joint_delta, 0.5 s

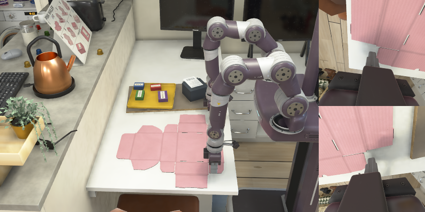R joints 0 40 32 113 -4 -6 4, 325 -181 34, 0 0 -100, 0 -100 0, 0. L joints 4 23 57 96 -14 5 10, 330 220 40, 0 1 -100, 0 -100 -1, 0. Torso joints 706. Base. Camera 410 1380 1164, 10 -82 -56, -100 -8 -5

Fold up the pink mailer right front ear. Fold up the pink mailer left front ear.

R494534509469523488478500 L486482607399452517565501 B500500500
